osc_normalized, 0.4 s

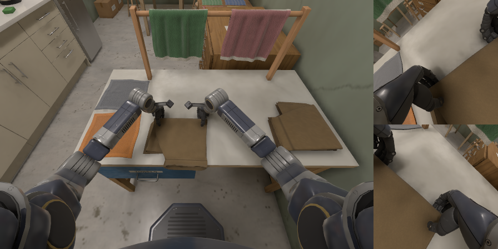R 563 -76 819, -20 3 -98, 97 13 -19, 37, tips 15 20 125, 21 72 125, 4 72 125, -12 72 122, -28 74 109. L 565 137 819, -21 -4 -98, -97 10 20, 37, tips 15 -20 124, 21 -72 125, 4 -72 125, -13 -73 122, -27 -75 109. Base. Head 0 55. Camera 105 0 1442, 57 0 -82, 0 -100 0

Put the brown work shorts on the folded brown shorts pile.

[-0.002, 0.003, -0.001, 0.000, 0.000, 0.000, 0.70, 0.001, 0.033, -0.001, 0.000, -0.038, 0.000, 0.000, -0.038, -0.006, 0.000, -0.040, 0.000, -0.001, -0.040, 0.000, 0.001, -0.003, -0.005, 0.000, 0.000, 0.000, 0.51, 0.001, -0.030, 0.001, -0.002, 0.034, 0.000, -0.001, 0.047, -0.004, 0.000, 0.046, 0.000, -0.001, 0.041, 0.000, 0.000, 0.000, 0.000, 0.000, 0.000]
